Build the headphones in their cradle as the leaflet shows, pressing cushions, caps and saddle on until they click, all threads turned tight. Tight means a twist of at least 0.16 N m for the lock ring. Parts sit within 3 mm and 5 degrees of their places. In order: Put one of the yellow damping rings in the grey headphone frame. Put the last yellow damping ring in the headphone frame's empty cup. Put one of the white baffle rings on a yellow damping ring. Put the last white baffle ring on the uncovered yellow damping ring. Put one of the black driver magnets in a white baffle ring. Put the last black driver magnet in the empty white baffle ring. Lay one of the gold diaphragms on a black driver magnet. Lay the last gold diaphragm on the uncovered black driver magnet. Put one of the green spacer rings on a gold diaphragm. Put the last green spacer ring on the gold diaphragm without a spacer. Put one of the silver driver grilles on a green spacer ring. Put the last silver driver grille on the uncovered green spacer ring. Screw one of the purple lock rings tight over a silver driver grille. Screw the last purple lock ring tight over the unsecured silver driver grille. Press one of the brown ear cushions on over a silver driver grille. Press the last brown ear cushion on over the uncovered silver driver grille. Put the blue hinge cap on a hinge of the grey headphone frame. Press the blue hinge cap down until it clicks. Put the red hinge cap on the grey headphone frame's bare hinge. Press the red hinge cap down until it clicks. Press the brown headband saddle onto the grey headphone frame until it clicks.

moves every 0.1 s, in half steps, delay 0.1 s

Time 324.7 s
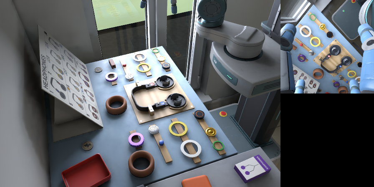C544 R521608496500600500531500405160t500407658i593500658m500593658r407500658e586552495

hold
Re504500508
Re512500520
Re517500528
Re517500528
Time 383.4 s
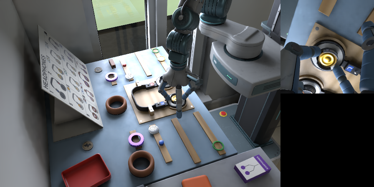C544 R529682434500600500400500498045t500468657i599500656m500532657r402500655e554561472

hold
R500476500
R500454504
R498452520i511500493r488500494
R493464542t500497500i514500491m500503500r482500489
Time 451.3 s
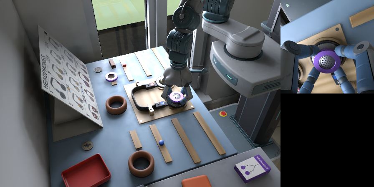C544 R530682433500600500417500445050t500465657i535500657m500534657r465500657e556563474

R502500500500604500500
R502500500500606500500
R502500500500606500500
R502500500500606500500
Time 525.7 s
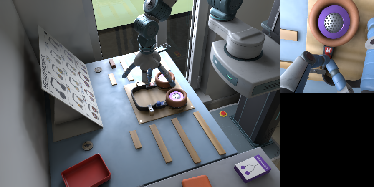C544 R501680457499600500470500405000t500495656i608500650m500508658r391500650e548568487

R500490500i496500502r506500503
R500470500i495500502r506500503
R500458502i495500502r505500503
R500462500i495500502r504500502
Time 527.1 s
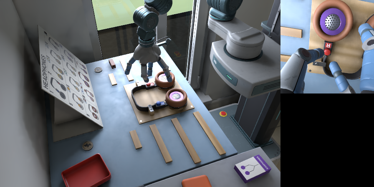C544 R501672457500600500470500405048t500465666i594500657m500532665r406500657e551565489

Rt500472492
Rt500486495m500519493
hold
R498500502t500504499i494500500m500497498r507500500
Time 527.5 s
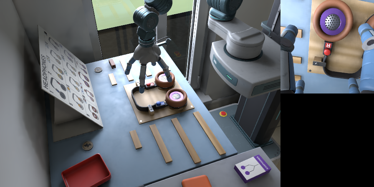C544 R501672457500600500470500405160t500408658i594500657m500591659r406500657e551565489

R484500518500502500500t500512499i488500500m500489499r513500500
R467498537t500511500i488500500m500489500r512500500
R451498559500504498500t500511500i489500500m500489500r512500500
R438496573500506500500t500512500i489500500m500489500r512500500e471516529
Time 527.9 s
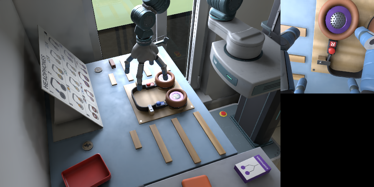C544 R498672460500600500469500405148t500417658i584500658m500584658r417500657e549565490

R432496579500508500500t500511500i489500500m500489500r512500500e471520533
R432496581500508500500t500511500i489500500m500489500r512500500e469522533
R432496581500506500500t500511500i489500500m500489500r512500500
R430498580502506502500t500511500i489500500m500489500r512500500
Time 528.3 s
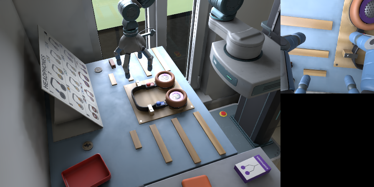C544 R484671476501600500464500407122t500430658i571500658m500571658r430500658e543569497

R430498580502506502500t500511500i489500500m500489500r512500500
R432498579500506502500t500511500i489500500m500489500r512500500
R438506573500506500500t500512500i489500500m500489500r512500500
R447516563t500512500i488500500m500488500r512500500
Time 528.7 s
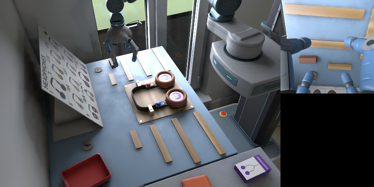C544 R470670493500600500460500408095t500444658i558500658m500559658r444500658e534574503

R463532541502504502500t500512500i488500500m500488500r512500500
R480540522t500513500i487500500m500487500r512500500
R492530508t500513500i487500500m500487500r513500500
Rt500506500i487500500m500487500r507500500
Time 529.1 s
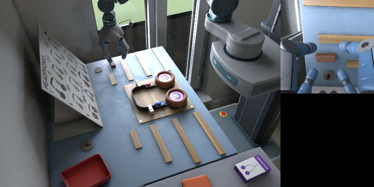C544 R462676503501600500458500409066t500460658i544500658m500545658r458500658e526580506

Rt500505500i494500500m500494500r506500500
Rt500502499i498500499m500498499r502500499
Rt500506498i494500498m500494498r508500498
R494506498500498500500t500501500i497500500m500497500r502500500
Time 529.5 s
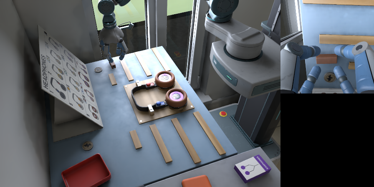C544 R461678503500600500458500409047t500468658i534500658m500534658r467500658e526580506

R480516496500494500500i498500500e484524498
R474528493500492500500t500498501
R480536496
R490534498500498500500
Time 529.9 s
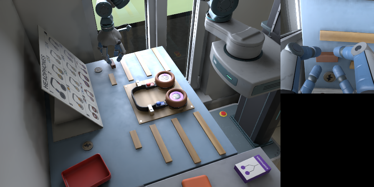C544 R458681503500600500461500408043t500469658i531500657m500531658r469500657e523584506

R496526500
R498516500
hold
R502502500
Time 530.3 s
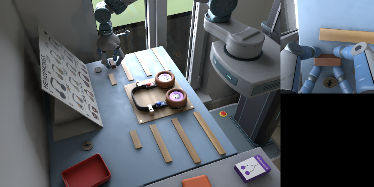C544 R457686502500600500462501408044t500469658i531500657m500531658r469500657e520588505

hold
Rt500512500i489500500m500488500r512500500
hold
Rt500502499i497500499m500496499r503500499
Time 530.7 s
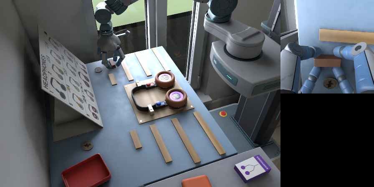C544 R457687502500600500462500408039t500471658i530500657m500529658r471500658e520588505

Rt500505496i492500496m500491495r509500495
Rt500510494i484500492m500483491r517500491
Rt500514493i480500490m500479489r521500489
Rt500512494r520500490
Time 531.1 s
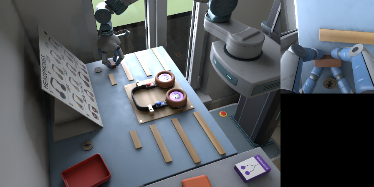C544 R457687502500600500462500408029t500476657i525500657m500524657r476500657e520588505

Rt500512495
Rt500511495m500481491r519500491
hold
hold
R500474500
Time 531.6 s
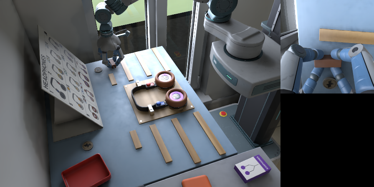C544 R457687502500600500462500408028t500477656i524500656m500523657r476500656e520588505

R500446498
R504426490
R511426474
R523446446
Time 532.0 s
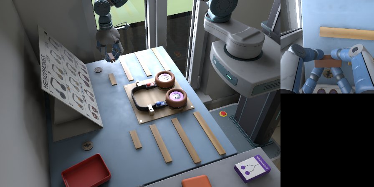C544 R457675501500600500462500408028t500477656i524500656m500523657r476500656e523583505

R534472421500502500500e529478469
R540490405500504500500
R544496399
R546500397500504498500
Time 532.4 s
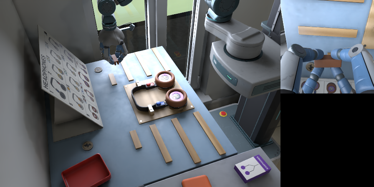C544 R465670484499600501460500408028t500477656i524500656m500523657r476500656e529577499

R544500397500504498500
R544500397
R544500397498502500500
R546500397498504500500e517498456
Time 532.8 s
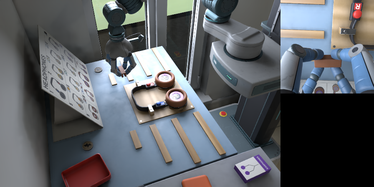C544 R474670462500600501458501409028t500477656i524500656m500523657r476500656e533573489

R544500399500504500500
R542508405500504498500
R536518415
R525534443
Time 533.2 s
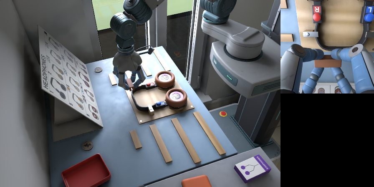C544 R483671442500600501455501411028t500477656i524500656m500523657r476500656e536572479

R515542468
R506530488
hold
R500500500
